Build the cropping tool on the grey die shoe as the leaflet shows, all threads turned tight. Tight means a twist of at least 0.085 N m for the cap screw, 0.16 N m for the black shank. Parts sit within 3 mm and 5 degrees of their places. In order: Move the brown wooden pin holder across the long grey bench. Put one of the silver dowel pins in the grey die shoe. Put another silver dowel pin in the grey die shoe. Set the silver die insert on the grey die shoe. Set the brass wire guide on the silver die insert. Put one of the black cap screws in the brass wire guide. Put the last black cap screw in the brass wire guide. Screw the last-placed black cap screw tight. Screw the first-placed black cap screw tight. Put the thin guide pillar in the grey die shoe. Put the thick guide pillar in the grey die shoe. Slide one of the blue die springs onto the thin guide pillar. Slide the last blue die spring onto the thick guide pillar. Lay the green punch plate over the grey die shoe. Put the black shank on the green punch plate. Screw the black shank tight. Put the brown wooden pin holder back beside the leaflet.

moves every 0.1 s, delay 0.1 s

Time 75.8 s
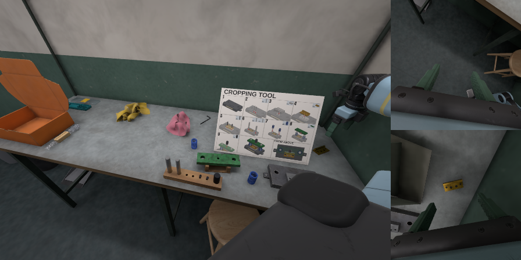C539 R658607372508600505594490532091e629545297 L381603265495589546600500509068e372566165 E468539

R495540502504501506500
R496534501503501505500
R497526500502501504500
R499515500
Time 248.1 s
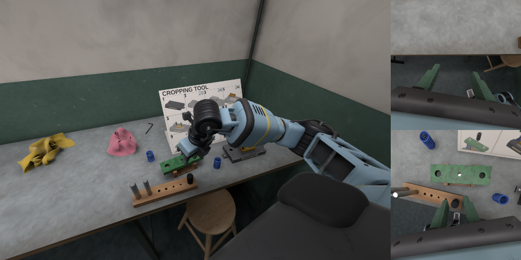C539 R493607338476595517572505570032e581573328 L381603265495589546600500509068e372566165 E468539

R446492473505484504500
R447493474505484504500
R451496476505485503500
R466505483504490502500
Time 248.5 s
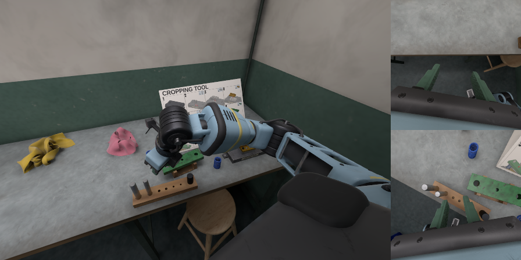C539 R467603325466592518550502587032e555575330 L381602265495589546600500509068e372565165 E468539

R482513490502494502500
R494511497
hold
hold
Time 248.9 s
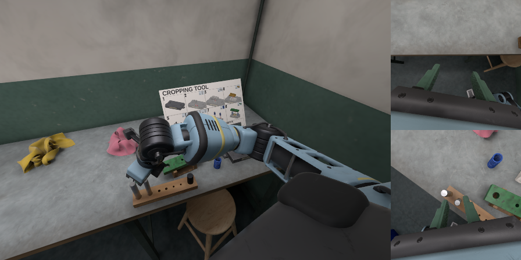C539 R459607322463591517543500590032e552577329 L381602265495589546600500509068e372565165 E468539

hold
R500508500
R500516500
R500522500
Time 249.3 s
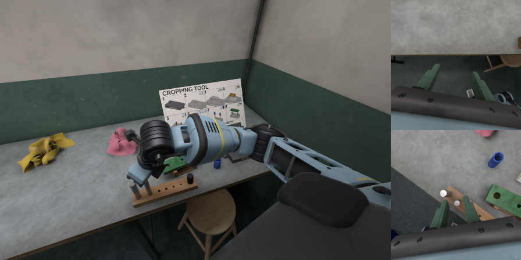C539 R459610322463591517543500590032e552579328 L381602265495589546600500509068e372565165 E468539

R500524501
R500523500
R500520500
R500514500
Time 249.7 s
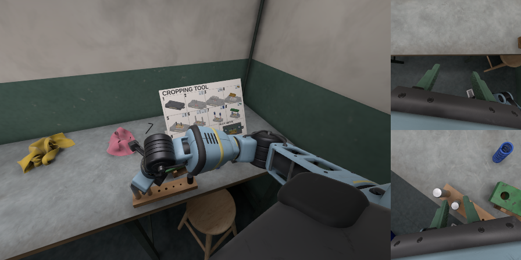C539 R459619322463591517543500590032e554583327 L381602265495589546600500509068e372565165 E468539

R500508500
hold
R500501500
R500500500500500500468
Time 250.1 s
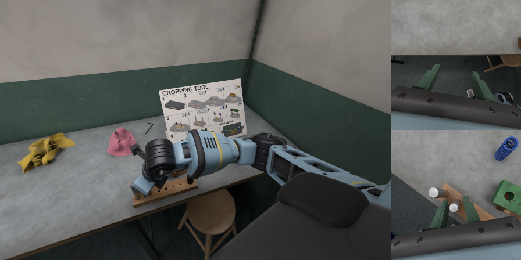C539 R459622322463591517543500590032e554585326 L381602265495589546600500509068e372565165 E468539

R500500500
hold
hold
hold
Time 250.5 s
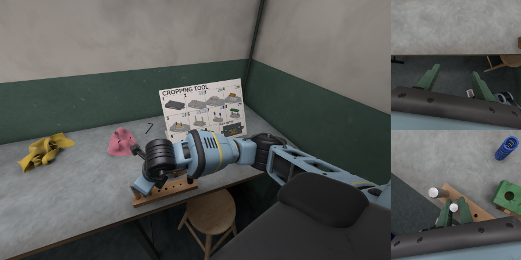C539 R459622322463591517543500590015e554585326 L381602265495589546600500509068e372565165 E468539

hold
R500489500
R503477502
R515471510500504500500
R530473520500509500500
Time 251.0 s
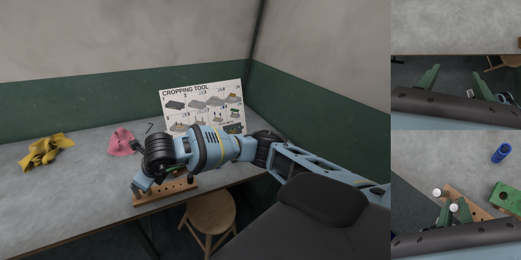C539 R462614324463591518545500589015e556581328 L381602265495589546600500509068e372565165 E468539

R543481528500512500500e539485506
R549490532500514500500e547487502
R551495534500514500500e549489498
R551496534499514499500e548489495
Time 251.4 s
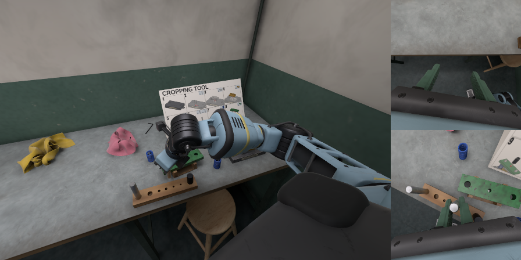C539 R482609336467591525561500579015e575576328 L381602265495588546600500509068e372565164 E468539

R552495534500515499500e547487492
R551494533500514500500
R552495533500514500500
R552495534500515499500
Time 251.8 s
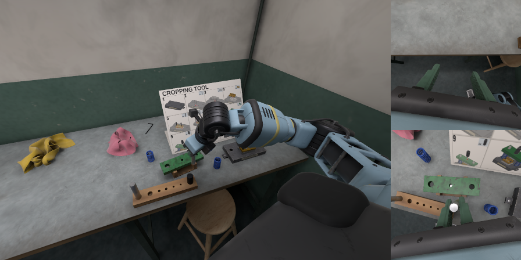C539 R503607349472591531575501566015e590572325 L381603265495588546600500509068e372566165 E468539

R552495534500515499500
R552494534500515500500
R552495533500515500500
R551497532500514500500
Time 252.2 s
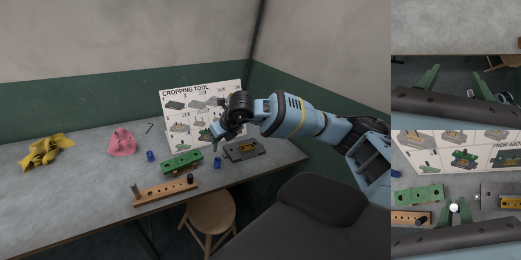C539 R526605363480591536588501547015e606565318 L381603265495588546600500509068e372566165 E468539

R546509529500512499500
R538521524500511499500
R523527514500507500500
R509523506
